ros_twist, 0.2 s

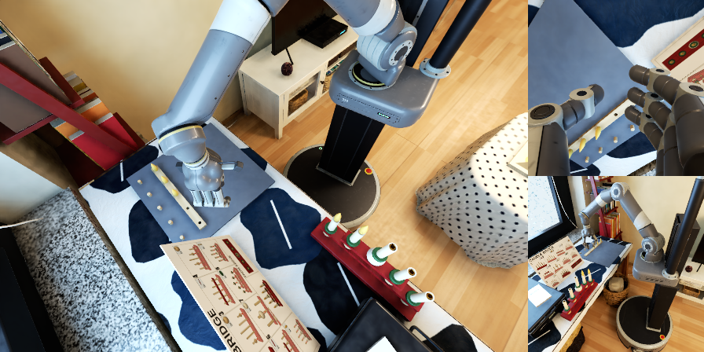R 614 -217 184, -6 4 -100, 88 48 -4, 30, tips 0 -28 176, 30 24 178, 0 25 178, -30 24 178. Base. Camera 792 99 831, -39 -30 -87, -55 83 -4

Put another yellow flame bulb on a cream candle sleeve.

twist: {linear: {x: 0.072, y: -0.258, z: -0.074}, angular: {x: -0.02, y: -0.05, z: 0.70}}
gripper: {position: 0.030}
thumb: {thumb_x: 0.000, thumb_y: 0.000, thumb_z: 0.000}
index: {index_x: 0.000, index_y: 0.000, index_z: 0.000}
middle: {middle_x: 0.000, middle_y: 0.000, middle_z: 0.000}
ring: {ring_x: 0.000, ring_y: 0.000, ring_z: 0.000}
cmd_vel: {linear: {x: 0.000, y: 0.000}, angular: {z: 0.00}}
